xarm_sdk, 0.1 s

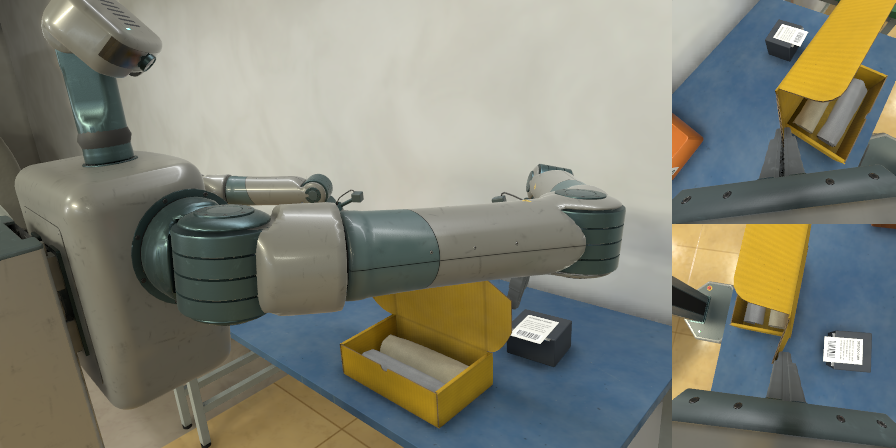R 718 -194 231, -10 24 -97, 100 4 -9, 0. L 684 188 210, 30 -34 -89, -76 -65 -1, 3. Base. Camera -156 -707 751, 61 73 -31, 74 -66 -11
right.set_servo_cartesian([717.9, -193.9, 231.1, -174.7, -14.1, 91.2])
right.set_gripper_position(0)
left.set_servo_cartesian([684.3, 187.7, 210.5, -179.4, -27.2, -50.1])
left.set_gripper_position(18)
base.move(0.0, 0.0, 0.0)

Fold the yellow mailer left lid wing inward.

right.set_servo_cartesian([707.0, -185.9, 229.9, -175.0, -17.2, 91.3])
left.set_servo_cartesian([675.4, 178.8, 211.4, -179.9, -26.9, -37.3])
left.set_gripper_position(25)
base.move(0.0, -0.1, 0.0)
